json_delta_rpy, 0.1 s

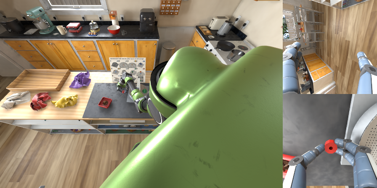R 599 -432 74, 0 0 -100, -76 -65 0, 21, tips 0 -19 144, 12 19 146, -12 19 146. L 408 408 266, 71 41 -57, -49 -28 -82, 126, tips 0 75 145, 12 -74 147, -12 -74 147. Base. Head -54 56. Camera 76 -58 922, 33 -45 -83, -81 -59 0

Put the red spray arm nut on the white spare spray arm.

{"right": {"position": {"x": -14.4, "y": -11.9, "z": 13.3}, "rotation": {"roll": 0.4, "pitch": 0.3, "yaw": 2.0}, "grip": 0.05}}
